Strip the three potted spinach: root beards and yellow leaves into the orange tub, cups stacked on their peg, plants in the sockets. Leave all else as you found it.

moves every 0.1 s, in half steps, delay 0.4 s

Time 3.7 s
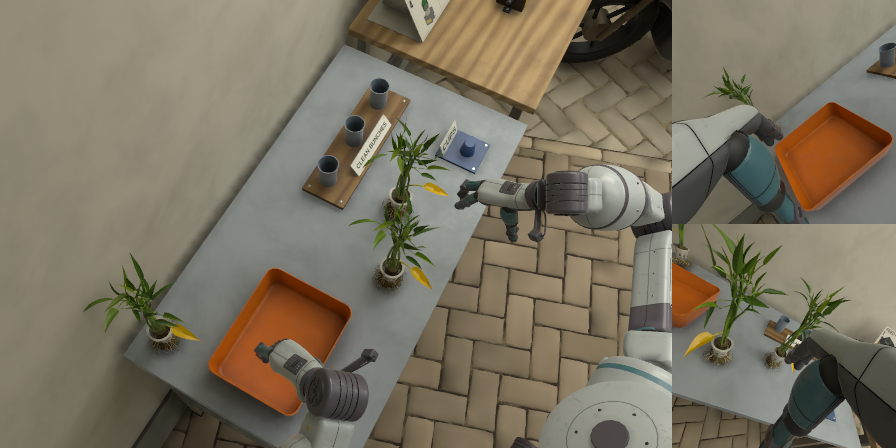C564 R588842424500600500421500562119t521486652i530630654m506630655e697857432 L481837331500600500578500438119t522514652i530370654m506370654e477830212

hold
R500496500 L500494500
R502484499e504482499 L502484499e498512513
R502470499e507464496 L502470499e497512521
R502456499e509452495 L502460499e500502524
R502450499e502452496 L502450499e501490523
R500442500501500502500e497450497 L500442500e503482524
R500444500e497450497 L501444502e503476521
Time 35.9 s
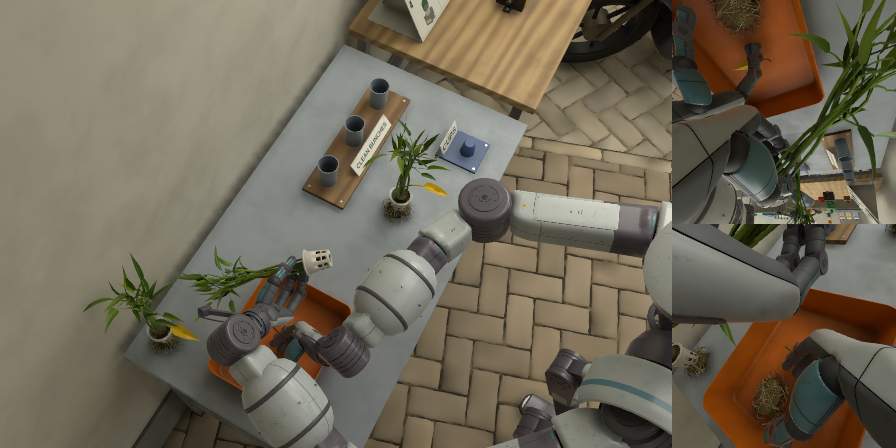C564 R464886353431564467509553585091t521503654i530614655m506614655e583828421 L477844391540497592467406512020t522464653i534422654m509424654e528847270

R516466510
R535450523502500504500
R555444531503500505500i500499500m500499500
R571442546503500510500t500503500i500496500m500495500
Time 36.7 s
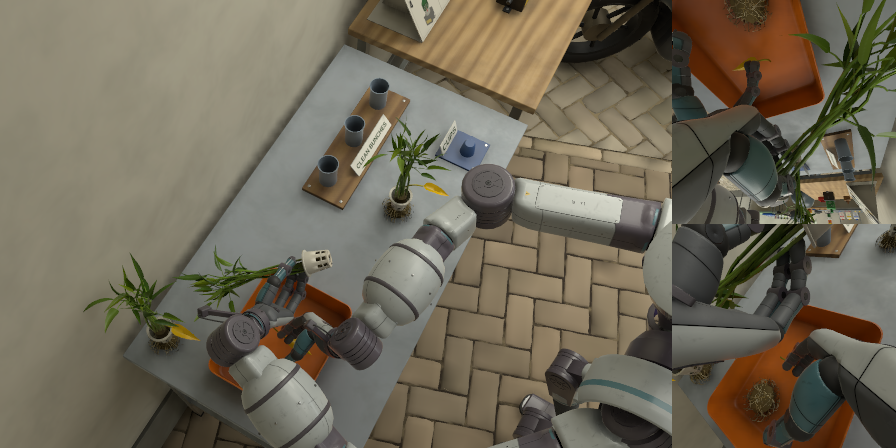C564 R471877357429563468507552585091t521503654i530613655m505614655e585824430 L477845391540497592467406512020t522464653i534422654m509424654e528847270

R579444562501506515500t500502500i500496500m500495500
R573442564500510518500t500502500i500497500
R564438569499512521500t500502500
R550434571499516521500t500503500
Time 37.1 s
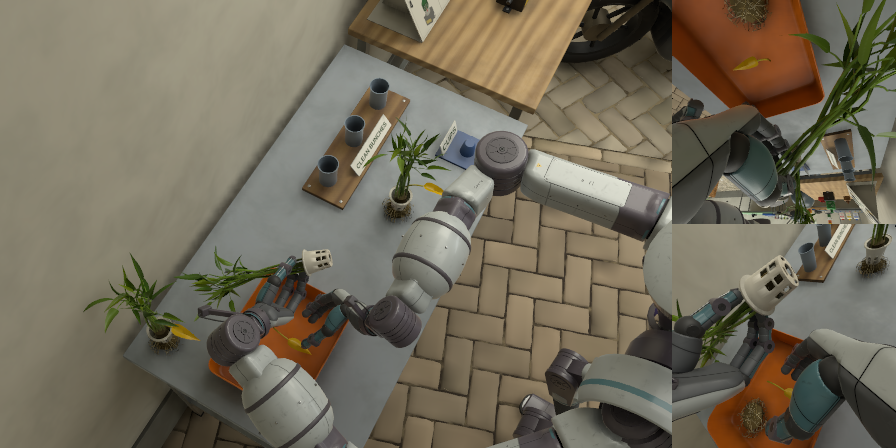C564 R487865368424557470504550586070t521512654i529602655m506603655e593819448 L477844391540497592467406512020t522464653i534422654m509424654e528847270

R533430573496520520500t501505499i500496499m500497499
R516432565495522518500t500500499i500499500m500499500
R505442556495520513500t500500499
R500458540495514509500t500499500m500501500e511478514
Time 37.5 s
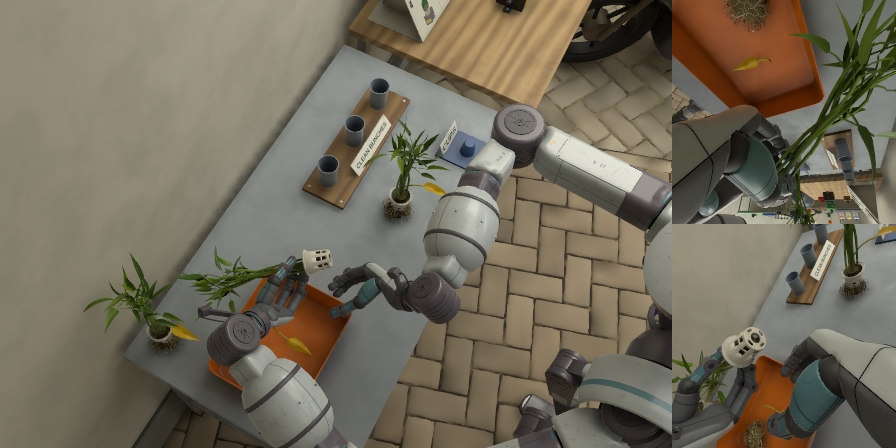C564 R502853381415547475503551586061t521516654i529598655m506598655e604815464 L477844391540497592467406512020t522464653i534422654m509424654e528847270

R500474527498510505500e508466512
R500488513e503472505
R500494504
hold
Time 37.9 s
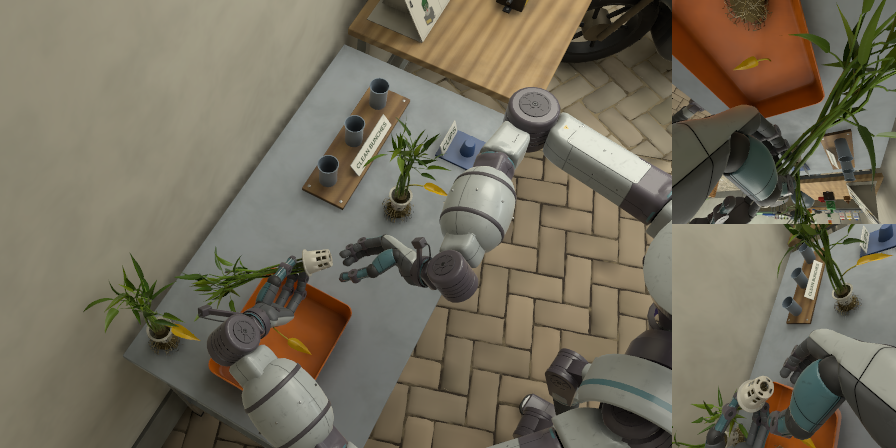C564 R506839395408536486508554584058t521519653i529596655m506597655e610812472 L477844391540497592467406512020t522464653i534422654m509424654e528847270

hold
R488504499
R476508496498500501500
R463514493
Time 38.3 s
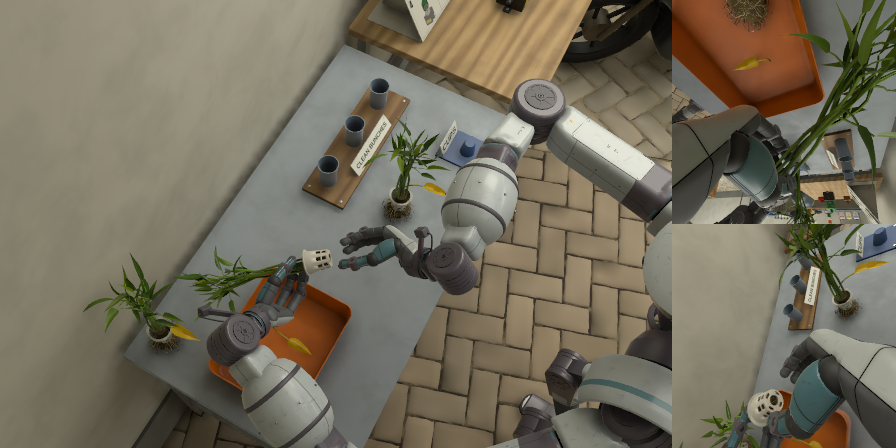C564 R506835399406533490510555583058t522519653i529597655m506597655e611807473 L477845391540497592467406512020t522464653i534422654m509424654e528847270

R456516492499500503500
R454516493
R457514494t500502500i500498500m500498500
R467510496t500505500i500495500m500495500
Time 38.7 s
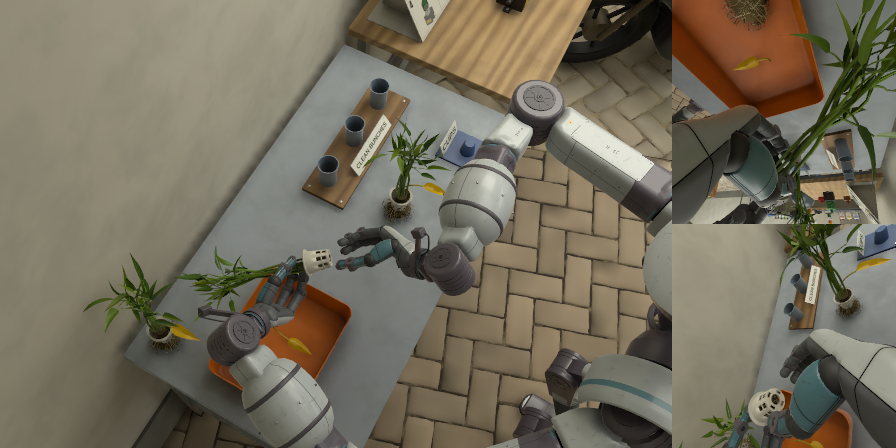C564 R504836399406533490510555583058t522519653i529597655m506597655e610808472 L477844391540497592467406512020t522464653i534422654m509424654e528847270

R477508498i500495500m500495500
Rt500504500i501494500m500495500
R497502499t500504500i501494500m500495500
Ri500494500m500495500
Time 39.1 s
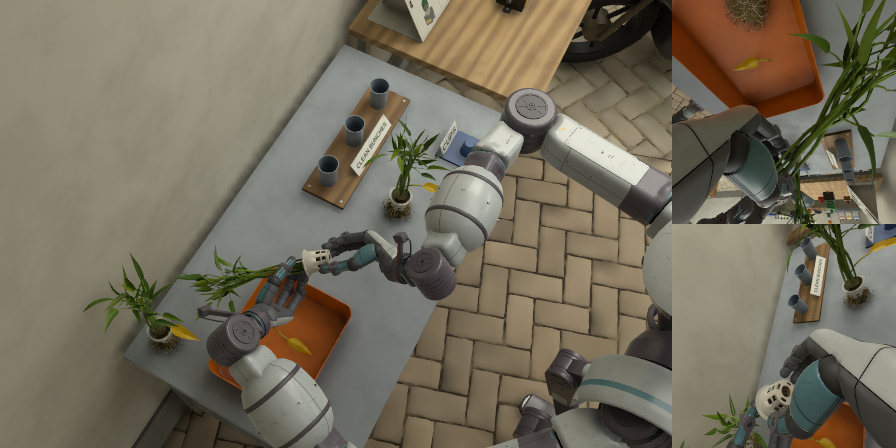C564 R495839398406532490510555583057t522519653i529596655m506597655e606810468 L477845391540497592467406512020t522464653i534422654m509424654e528847270

Rt500503500i500499500m500495500
Rt500499500m500495500
Rm500495500 Lm498512495
Rt500504499i500495499m500499499
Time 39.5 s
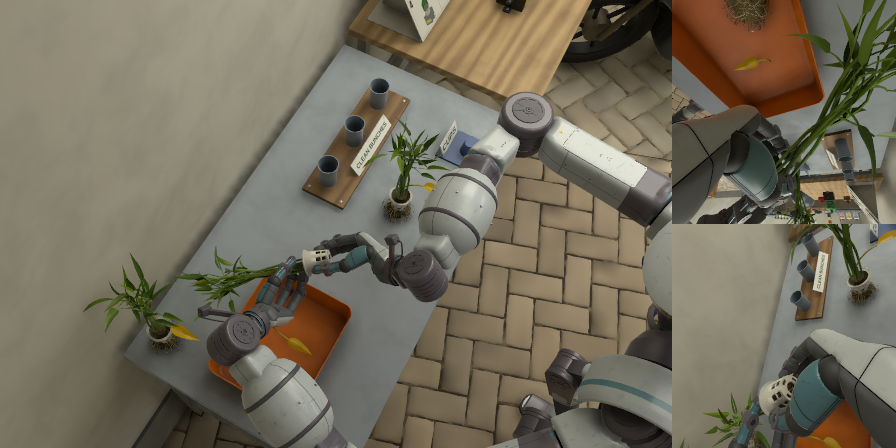C564 R491840397406532490510555583045t522524653i530589655m506590654e605810466 L477844391540497592467406512020t522464653i534422654m509424654e528847270

Rt501516497i500488497m500496498
Rt502527494i499482495m500493497
R503498501t502528493i499481495m501491497
R504498500t502527493i499480495m501490497
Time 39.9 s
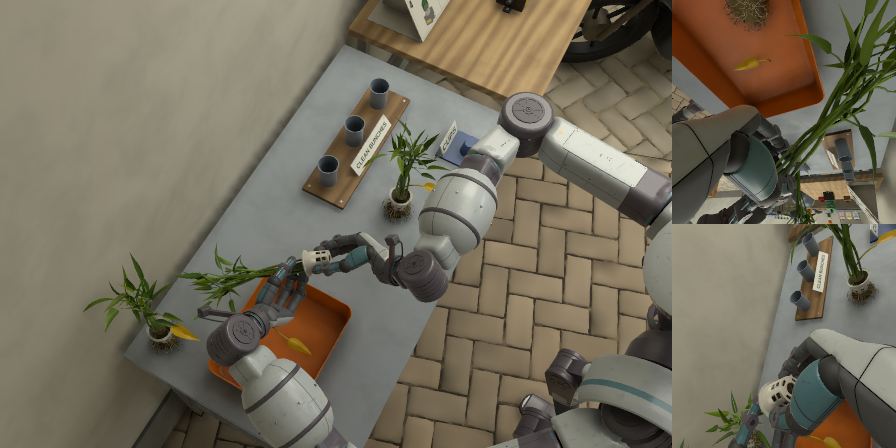C564 R492840397406532490510555583042t522525653i530589655m506585655e605810466 L477844391540497592467406512020t522464653i534422654m509424654e528847270

R507498501t502520496i500484497m501492498
R509496500t502521495i500484496
R509496500t502524494i499483495m500492497
R510496502t503527492i499481494m500490496
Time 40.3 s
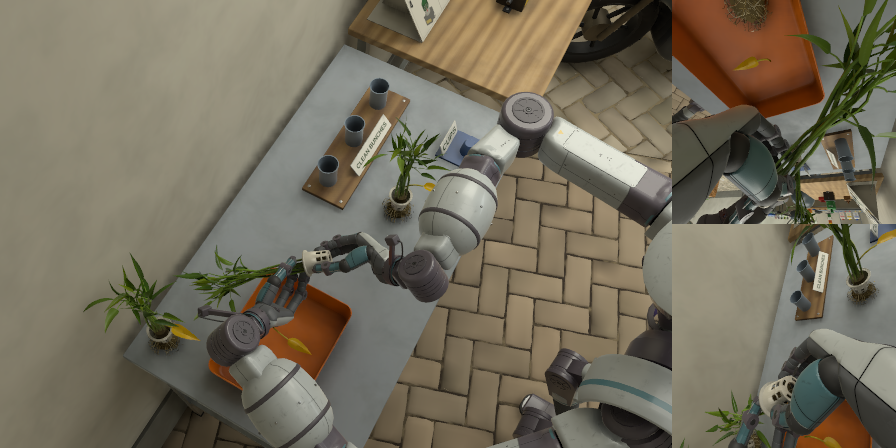C564 R492840397406532490510555583036t521529653i530586654m505584654e605810467 L477844391540497591467406512020t521464653i533422654m508424654e528847270

R510496502t503527493
R512494501
R514494502m501491497
R517494503
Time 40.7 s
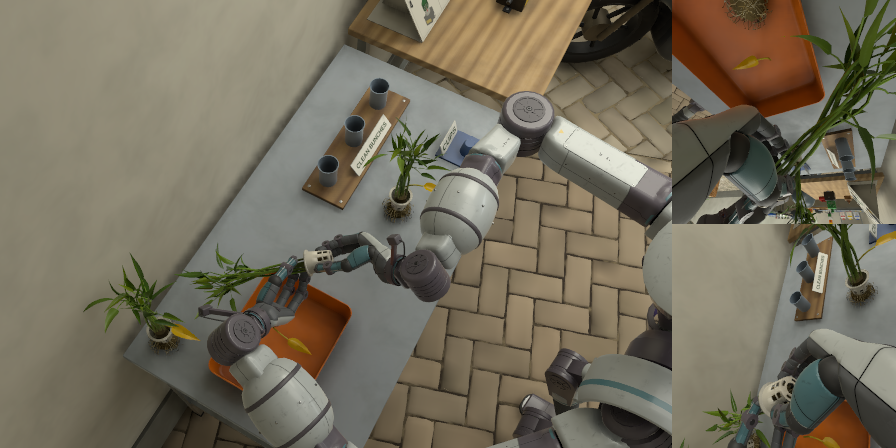C564 R493840397406532490510555583035t521529653i530586655m506584654e606810467 L478844392541497591467406512020t520464653i533422654m508424654e528847270

R521494503t502520495i499485496m501494498
R529490504t502518496i499487497m500495499
R545484505
R554480507
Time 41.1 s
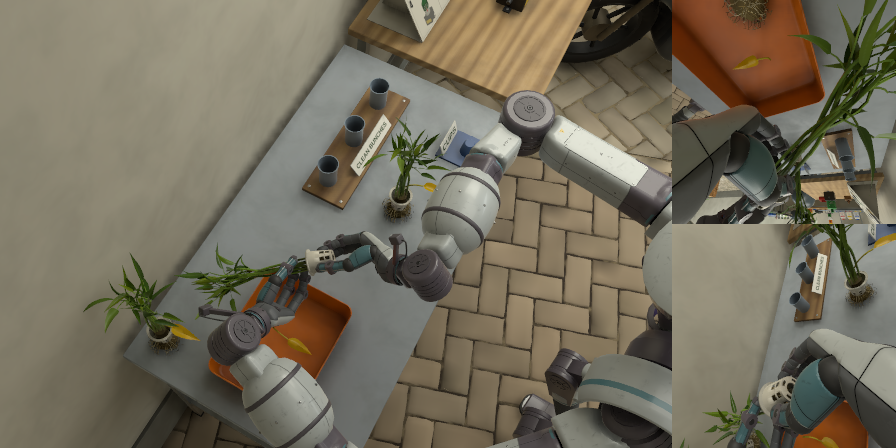C564 R494839397406532490510555583035t521529653i530585654m505583654e606810468 L477844391540497591467406512020t521464653i533422654m508424654e528847270

R550482507t502520495i500485496m501494498
R536488505t502523494i500483495m501493497
R516496501t502526493i499482495m501492497
Rt502519495i499486496m500494498
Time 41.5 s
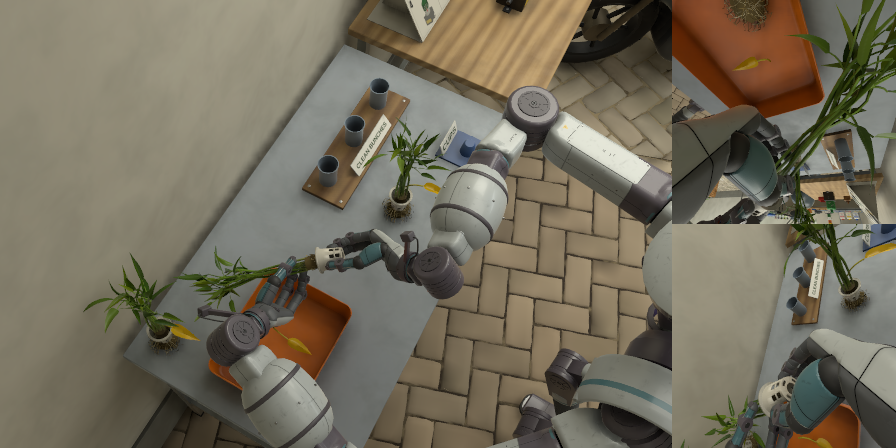C564 R500837398406532490510555583035t522529653i530586655m505583654e609809471 L477845391540497592467406512020t521464653i533422654m508424654e528847270

Rt502518496m500495499
R500500500
Ri499487497 L501500502
R505500502 L502500517501498506500
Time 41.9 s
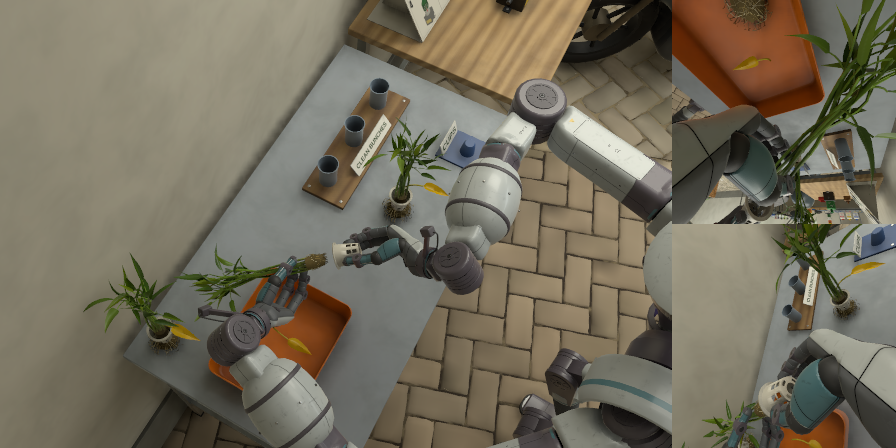C564 R508834399406532490510555583035t522529653i531585655m506583654e612808474 L477844391540497592467406512020t521464653i533422654m508424654e528847270

R512502501499500498500 L503504534502498513500
R524512504498500496500 L508506558502496521500
R539522508499500494500e520504519 L512506574501494529500
R560538513499498489500e532508529 L515504586501494535500
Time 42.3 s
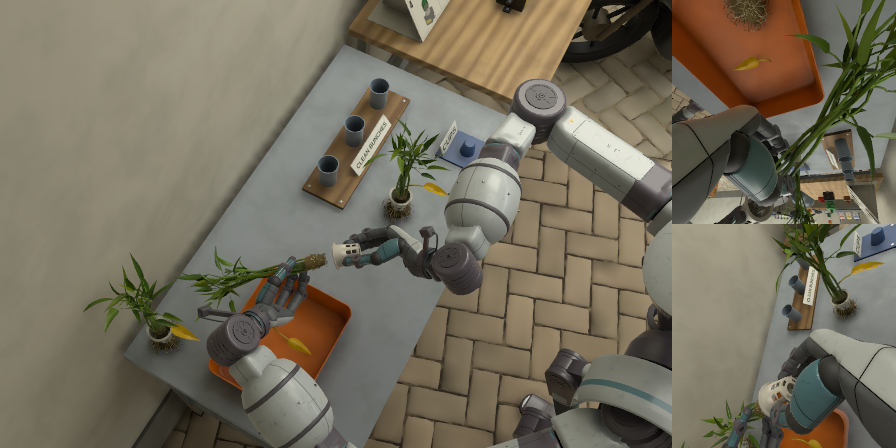C564 R508834399406532490510555583035t522529653i530585655m505583654e612808474 L477845391540497592467406512020t521464653i533422654m508424654e528847270

R574548520497496486500e545516538 L519502589502496537500
R583558524497494484500e553520541 L520506586500498538500
R585558528498494481500t501522495i500484496m501494498e559518543 L519502580500498538500
R588558531498494479500t502525493i500482495m501493497 L517502572500498536500
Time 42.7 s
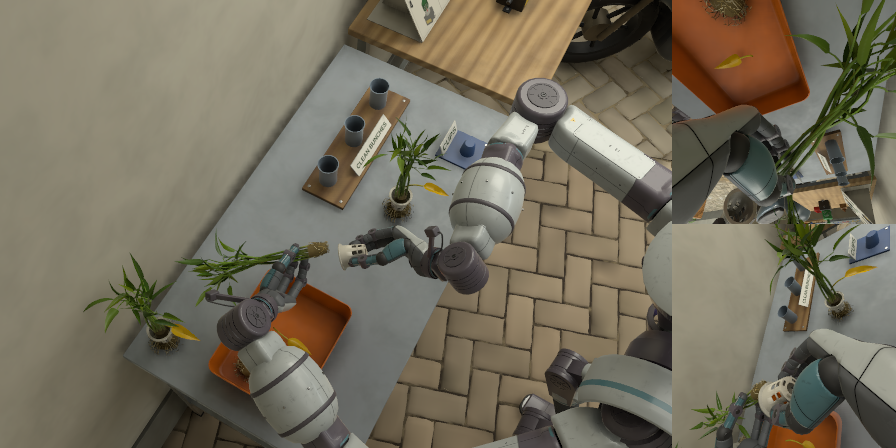C564 R513837400407534489511556582036t522529653i530586655m505583654e614809476 L478846402538502593480403510020t521464653i533422654m508424654e527848274

R587556533498492477500t502527492i499481494m501492497 L517500567500500533500
R585554539498492477500 L520500564500502533500
R584554544499492476500 L519498562500502533500e494494529
R584550550499490476500 L518498560500504533500e493492532
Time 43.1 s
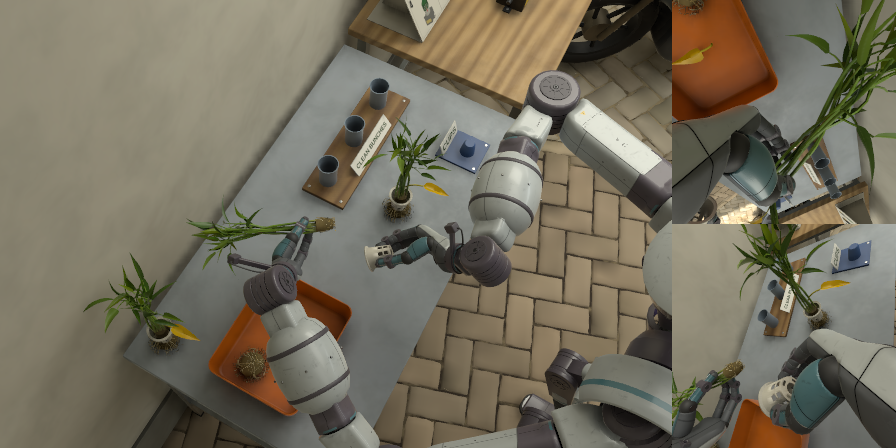C564 R529848404411544486514556582035t522529653i530586655m505583654e625812484 L482847419535510593506401509020t521464653i533422654m508424654e526849281

R584544555501488475500 L516498557500504533500e494494534
R582540560500488473500 L519500557500506533500e496498533
R580536564502488472500t502524494i500483496m500493498 L521498557500506533500
R575532572504486471500t502527493i500481495e603478530 L517500554499508534500
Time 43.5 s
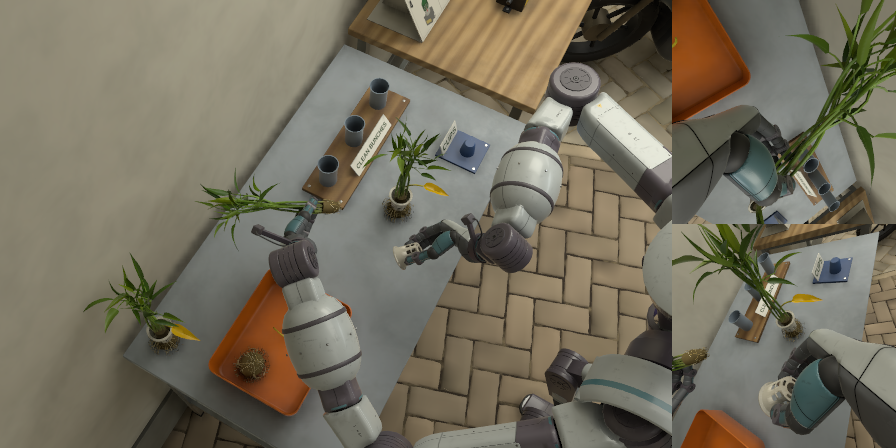C564 R547860411420557480518554582035t522529653i530585654m506583654e640816493 L485847433533518593529405508020t521464653i533422654m508424654e525849288

R572528576505484473500m500492497e605470525 L517500554500508536500
R567520583507486472500m501492497 L515500550501510535500
R564514587508486471500 L515502550501510535500
R556508593509484473500 L513502549502512537500
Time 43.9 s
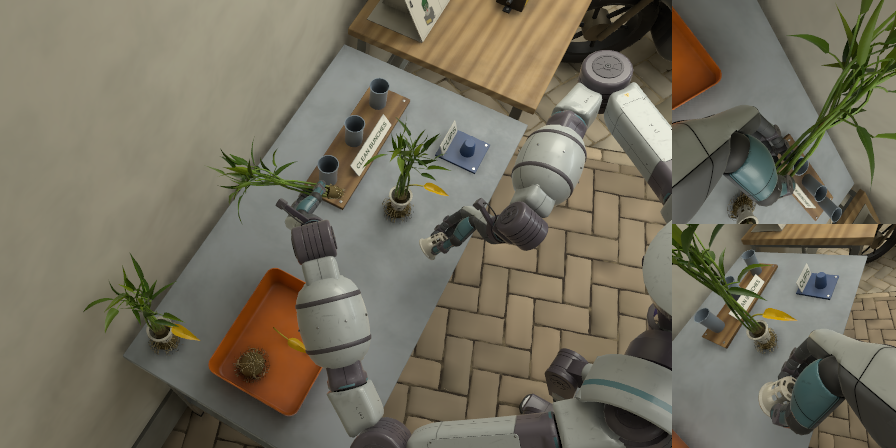C564 R565869423433570475521550584035t522529653i530585654m506583654e661814502 L489848444532526591550414507020t521464653i533422654m508424654e523848295

R550506598512484474500 L512502548502512537500
R543500602512484474500e572472503 L511504546502512537500
R536498602515486475500e561474502 L508504545504514536500
R528494604515486477500e548478499 L508506543504516536500
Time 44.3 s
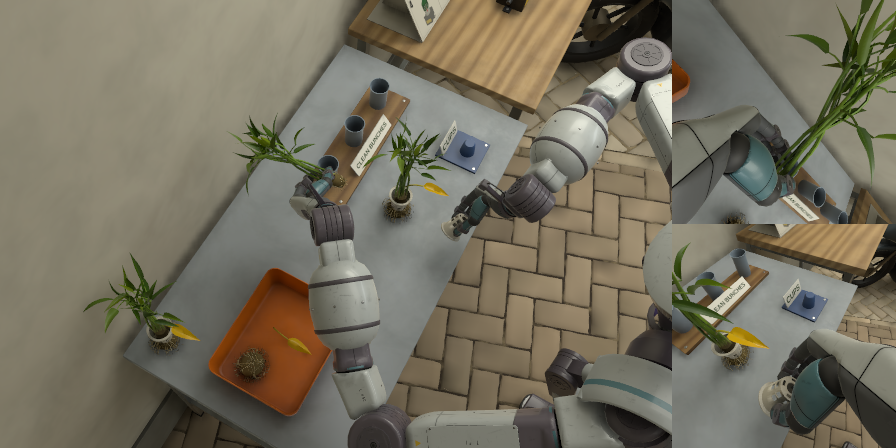C564 R580874439450582471521543588034t522530653i531585655m506583654e682809506 L492848455531534589571429502020t521464653i533422654m508424654e523847302

R523494607515486477500e539482499 L504506540504516536500
R516494610516488479500 L502508537506514535500
R510496608517488481500 L501510535506516535500e503502512
R505498607518488482500 L501512535508516534500e503500512
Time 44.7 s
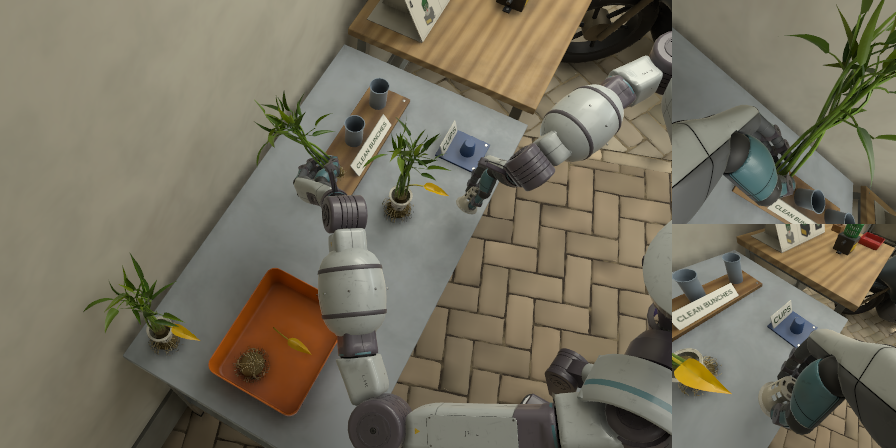C564 R591875460469591473517533593035t522529653i531585655m506583654e699804507 L494849465530540587586450493020t521464653i533423654m508424654e524848308

R500500606518490482500 L498510532507516532500e503502512
R497504595515492486500 L496514529507516528500
R493506581514494489500 L493508523508514525500
R494508556512496492500 L496508515504510518500
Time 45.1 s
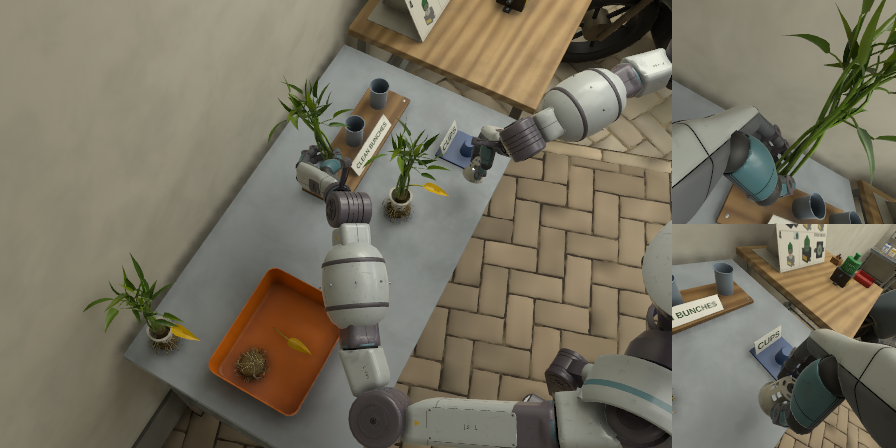C564 R595874483485597481512521597035t522529653i531585655m506583654e705801507 L495851473529545585595473482020t521464653i533423654m508424654e524848312

R495506536507496497500 L498506510503506512500
R497502517504498500500
Rt502520495i498485496m500495499
Rt502518496i498486497
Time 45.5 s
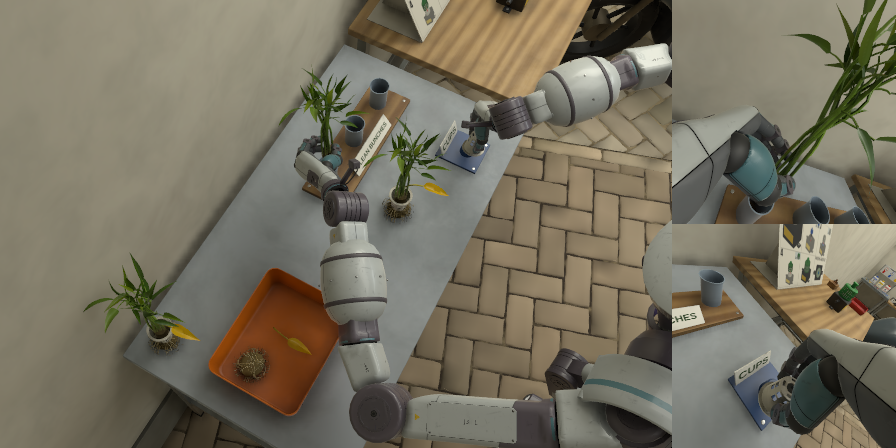C564 R596875505498600491507509599035t522529653i531585655m506583654e705800507 L494853479529547583595497469020t520464653i533423654m508424654e525849315

hold
R499502498i500486496 L502502499
R500512500 L505514497
R500526500 L507530497
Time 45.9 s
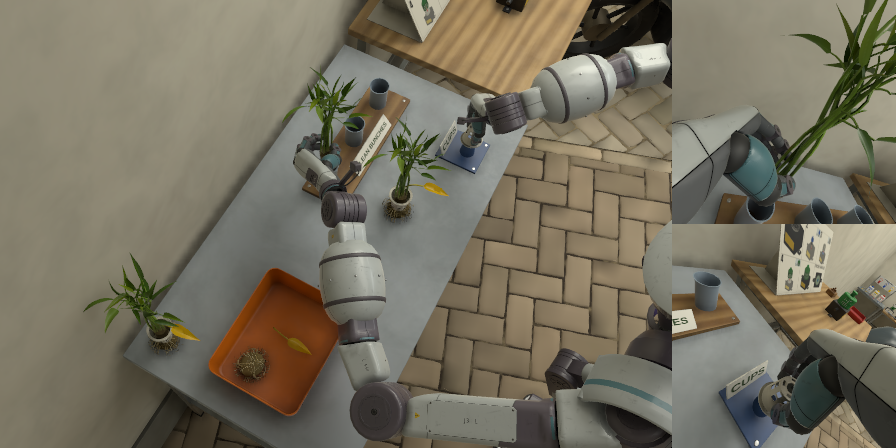C564 R595876508499600494506506600035t522529653i531585655m506583654e705800507 L494854480528547583595501468020t520464653i533423654m508424654e525849315

R500536500 L505544497
R499542498 L502548499e510520497
R499544498 L500552500e510520497
R500544500t501514497i499490498m501497499 L500550500t503478493i498513495m500509496e510520497
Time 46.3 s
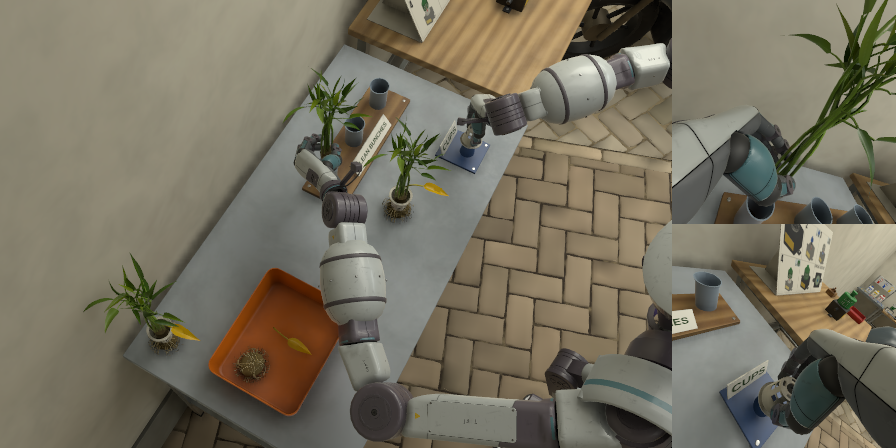C564 R595876508499600494506506600035t522529653i530586655m505583654e705800507 L494855480528547583595500468020t520464653i533423654m508424654e525850315

R500538500t500505499i500496499m500499499 L500544500t501492498i499505499m500503499
R500528500t500499500i500501500m500501500 L500534500t500501500i500499500m500499500
R500514500 L500518500
Rt500499500m500501500 Li500499500
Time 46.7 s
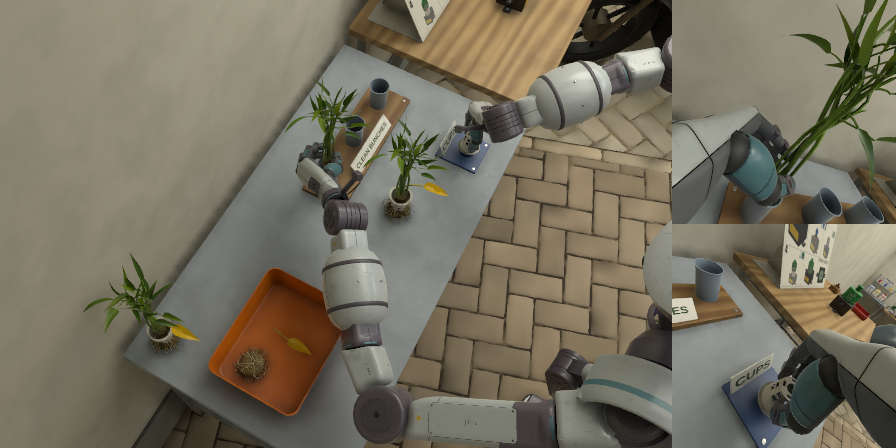C564 R595885508499600494506506600035t522529653i530586655m505583654e704803507 L495864480528547584595500468020t520464653i533423654m508424654e527854314

Ri500500499 Lt501500500m500499500
Rt500498500i500502500m500503500 Lt501502500i500497500m500497500
Rt500494500i500507500m500509500 Lt501506500i500493500m500491500
Rt500491500i499511500m500514500 Lt501509500i500489500m500489500
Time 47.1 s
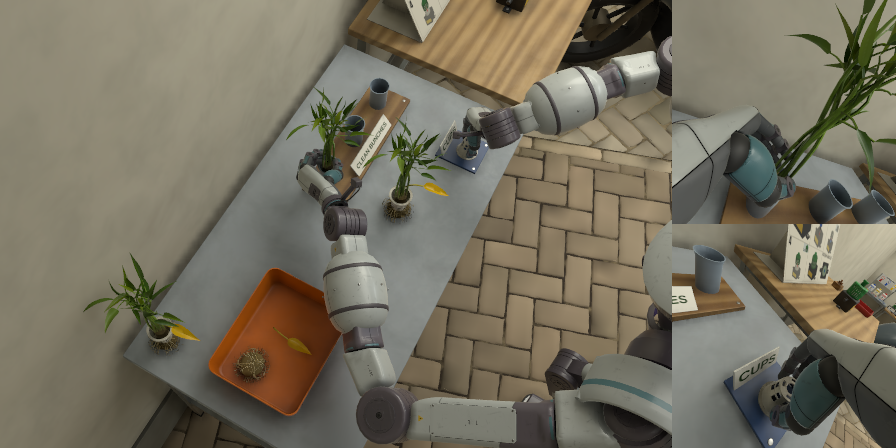C564 R595891508499600494506506600040t522526653i531588655m505585655e703805507 L495871480528547584595500468025t520467653i533421654m508422654e529858314

Ri499508500m501510500 Lt500509500i500489500m501489500
Rt500497500 Lm501493500
Li500497500
hold
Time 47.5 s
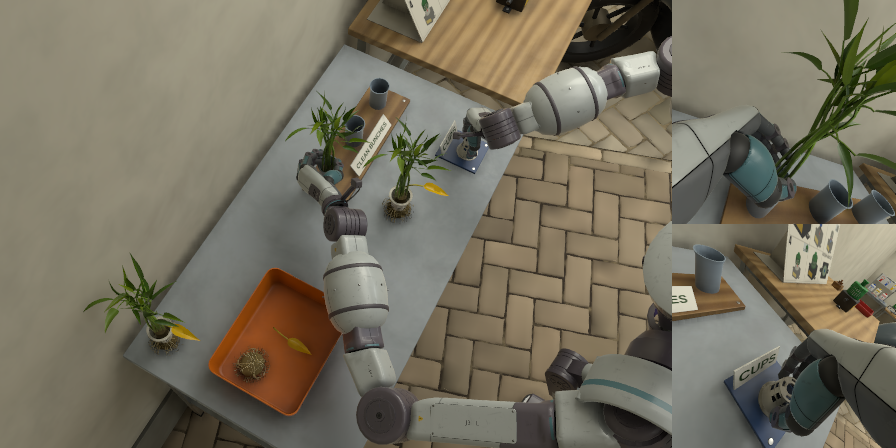C564 R595891508499600494506506600049t522523653i531593655m505591655e703805507 L495871480528547584595500468034t521470653i533415654m508416654e529858314

Lt501500500
hold
hold
hold
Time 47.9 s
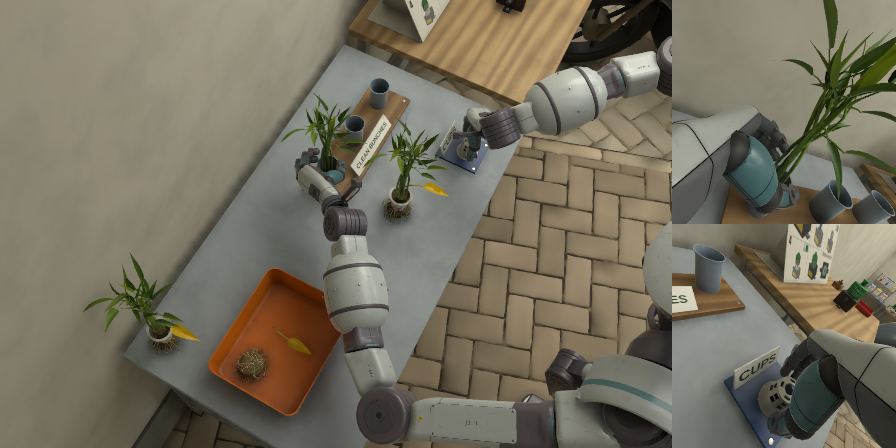C564 R595891508499600494506506600061t521518653i530598655m506598655e703805507 L495871480528547584595500468050t521477653i533407654m509407654e529858314

hold
R500484500 L496496487
R500466500 L491492473
R500446500 L486486458
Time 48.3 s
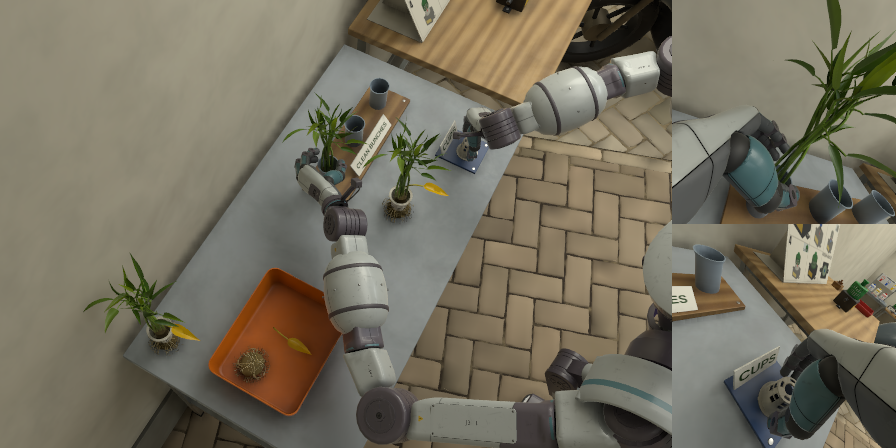C564 R595891508499600494506506600061t522518653i530598655m506598655e703805507 L495871480528547584595500468050t521477653i533407654m509407654e529858314

R499436498e509474500 L485486452
R497434495498502501500e506472499 L490486443e490488443
R493434490495504504500e504476500 L503492437501498502500t500498500i500501500m500501500e497498435
R486432476492508511500e504480498 L530502439503496501500t500496500i500504500m500504500e512522434
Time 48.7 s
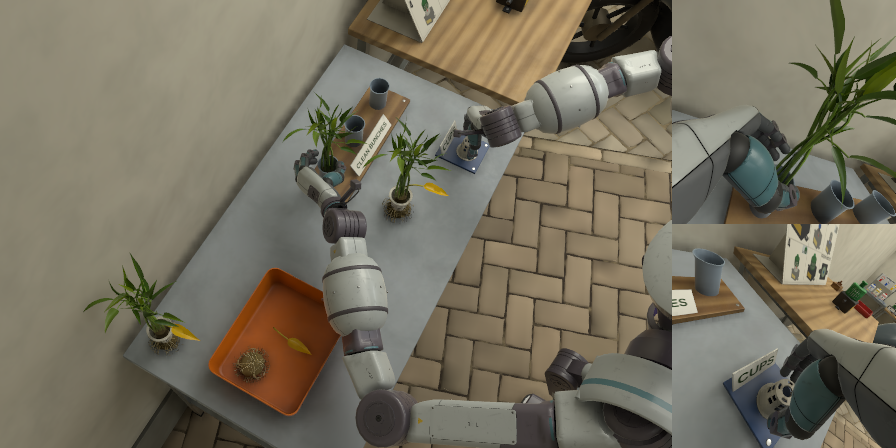C564 R595888508499600494506506600061t522518653i530598655m506599655e703805507 L494871477528547584595500468050t521477653i533407654m509407654e529857312

R478430459488512517500 L560514444504496500500t500492499i500503500m500503499e528548440
R471430445484514521500 L581518452507496501500t500499500i501500500m500501500e537560444
R468432438481516525500 L589518455t500501500i501500500
R467436432480518527500 L592516456504498500500t501491498i500506499m500505499
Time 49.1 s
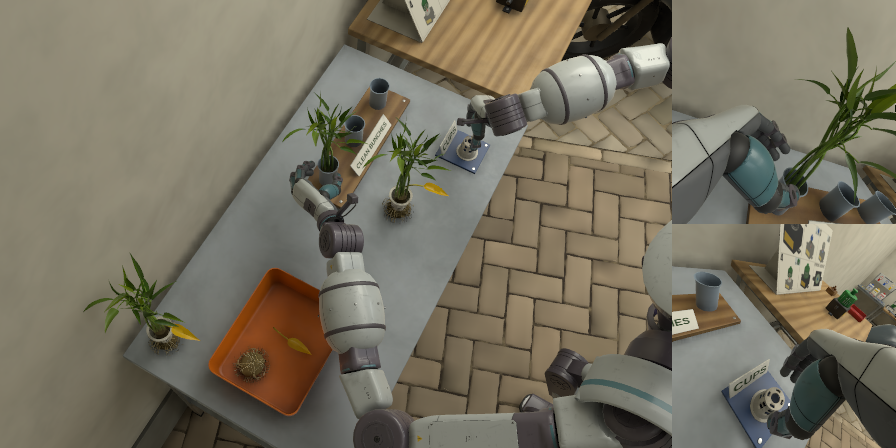C564 R594874507497600493507508599061t522518653i530598655m506599655e705800507 L492868466527547584595501469050t521477653i533407654m509407654e527856300

R466438430480518527500t500503500i500498500m500498500 L592510456t500500501i500501500m500501500
R467438427479518526500t500507500i500495500m500495500 L594508455501502497500t500497500i499501500m500501500e530530452
R470440428479516526500t500510500i500492500m500491500 L591504454t499505501i500498501m500498501e522514454
R473446435482514522500t500511500i500490500m500490500 L581502456496502497500
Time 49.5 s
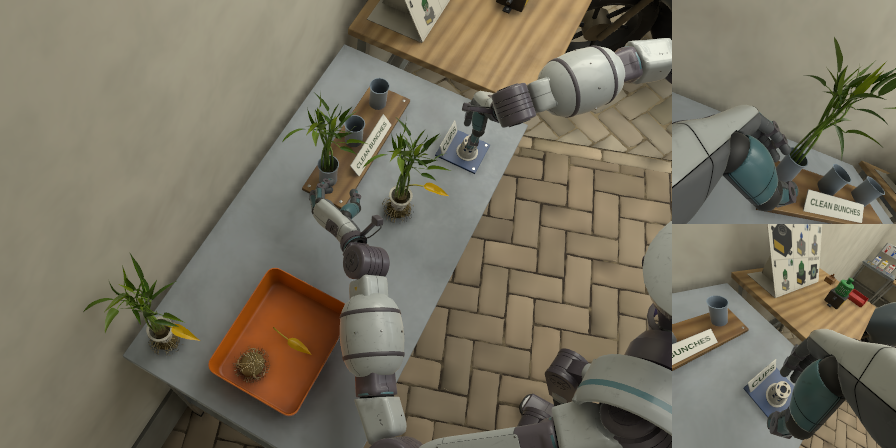C564 R588860496481597484515519597061t522518653i530598655m506599655e705796507 L507871455524545586596503472044t521473653i534409654m509409654e534867288

R477454449484512517500t500499500i500499500m499500500 L571502463495502498500
R483464466488508512500t500506499i500495499m500498499e491484500 L550500476495502498500
R490478478493504508500t500499500i500498500m500498500e497486499 L533502486
R496490491497502504500t500504500i500496500m500495500e500494500 L517500494
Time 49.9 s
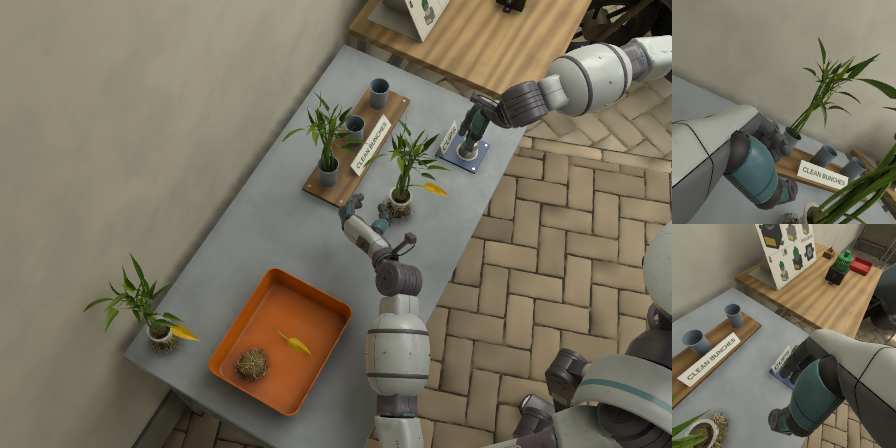C564 R580847481461588475522536591050t522524653i530594655m506593655e703795507 L525872445524544587596503472039t522470653i533411654m509411654e541874279

Ri500497500m500496500e500500500
Rt500509498i500494499m500498499
R500500500t499500500i500499500m500499500
Rt500503500i500499500m500499500 L500500504
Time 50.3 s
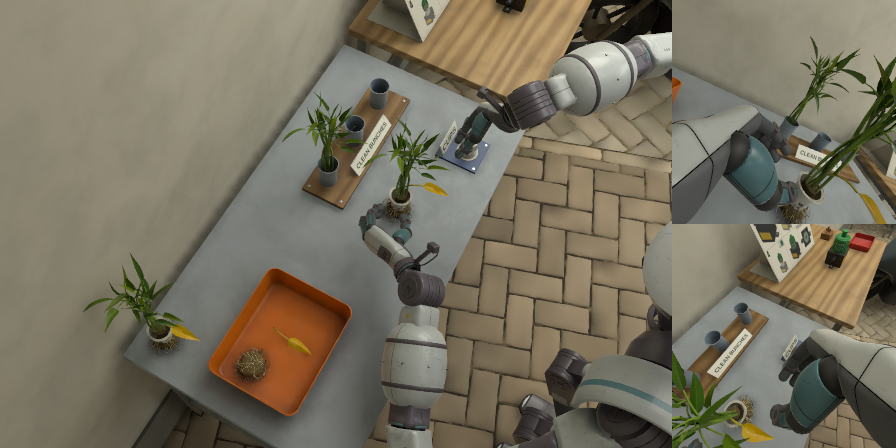C564 R576839473450582471524545586038t522529653i530587654m506589654e701792507 L536873439525546585596501472042t521473653i534411655m509411654e543876274

Rt500497501i500502501m500500501 L505500515
Rt501504500i500497500m500499500 L511502532
Rt500498500i500501500 L517502549e502514555
Ri500501500 L520500559499498498500e501516566
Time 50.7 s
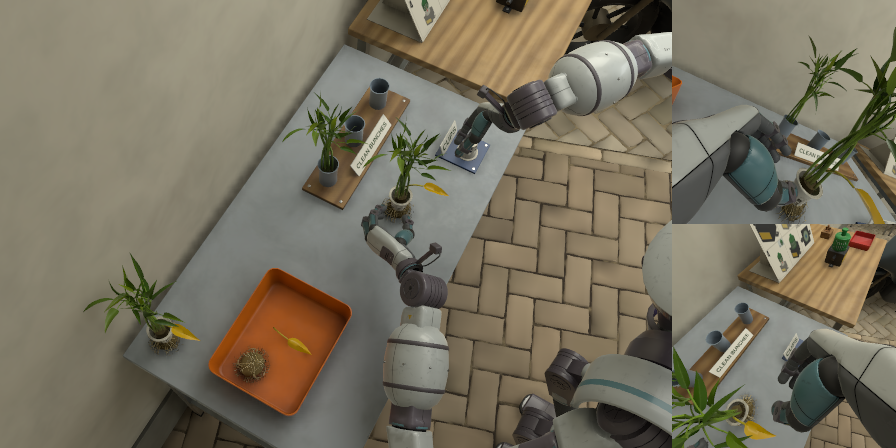C564 R576838472450581471524546586029t522534652i530583654m506585654e701792507 L537873439525546585596501471042t521473653i534411655m509411654e543876274

L520500559e501516566
L519502553t500498500i500503500m500502500
L514498542t500495500i500506500m500505500
L509498529t500495500i500506500
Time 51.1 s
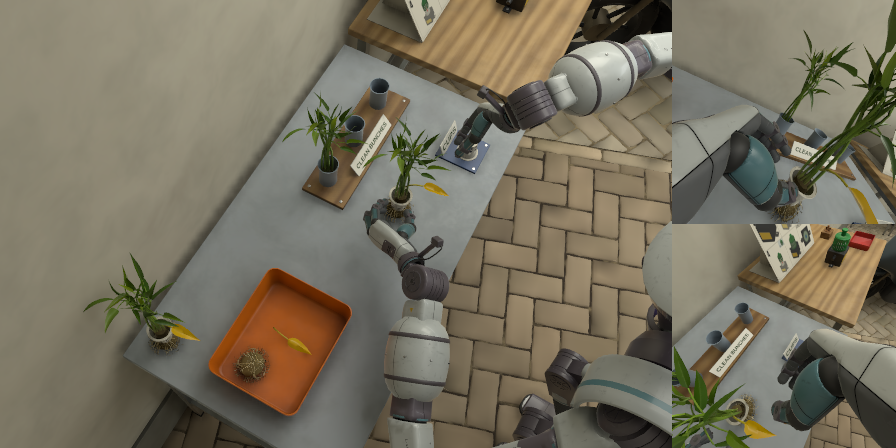C564 R576838472450582471524545586029t522534653i530582654m506584654e701792507 L539873445525546585596500471042t521473653i534411655m509411654e544878280

L505500515t500496500i500506500m500505500
Lt500496500i500506500m500505500
Lt500496500i500506500m500505500
Lt500496500i500506500m500505500
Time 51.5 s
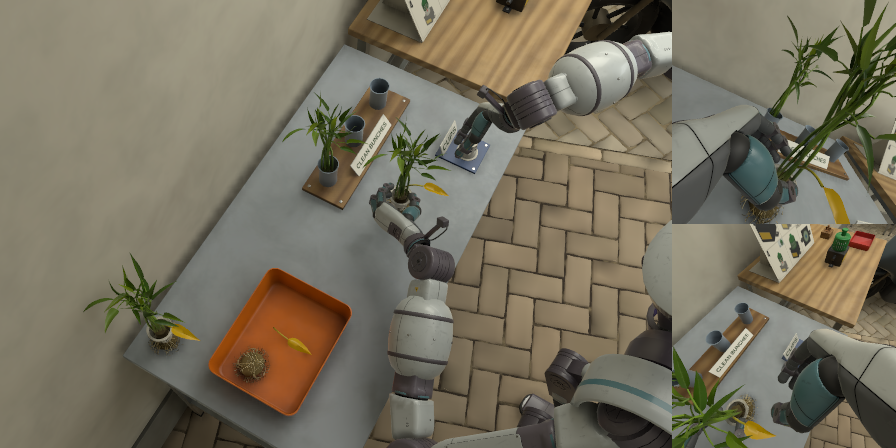C564 R576838472450582471524545586032t521532653i530584655m506584654e701792507 L542873456525546585596499472038t521471653i534413655m509413654e544881292

Lt500496500i500500499m500505500
Lt500499500i500503499m500501500
Lt501488497i499508498m500505498
Lt502476492i498515496m499510495
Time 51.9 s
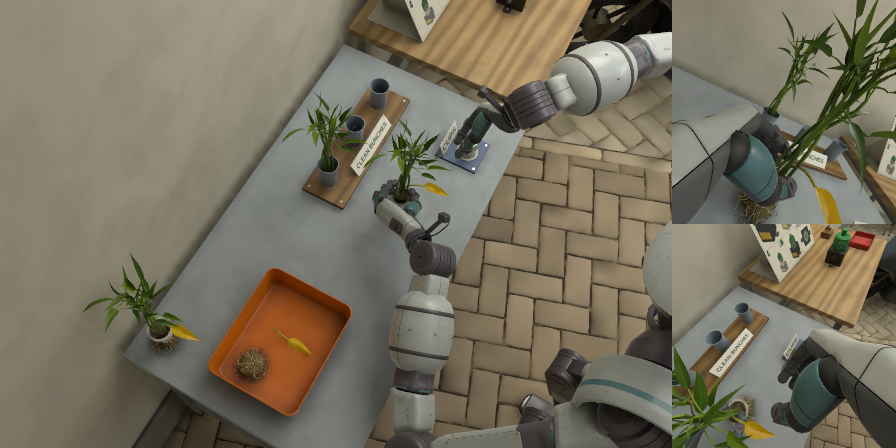C564 R576838472450582471524545586032t521531653i530584655m506584654e701792507 L543873458525546585596499472026t522466653i534420655m509419654e545882295

Lt503467488i497518494m499515493
Lt503469489
L500498500t503469489i497518494
R495498498498502501500 L500484500
